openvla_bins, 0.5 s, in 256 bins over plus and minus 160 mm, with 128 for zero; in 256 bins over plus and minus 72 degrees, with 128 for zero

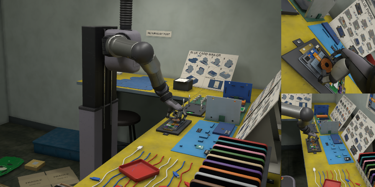R 174 136 1504, -4 97 25, 90 14 -41, 25, tips 14 14 91, 14 65 91, 5 38 54, -9 35 48. Base. Camera 515, 4 -97 -24

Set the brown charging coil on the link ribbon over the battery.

127 132 129 139 132 121 30 128 128 128 128 128 128 128 128 128 128 128 128 128 128 128
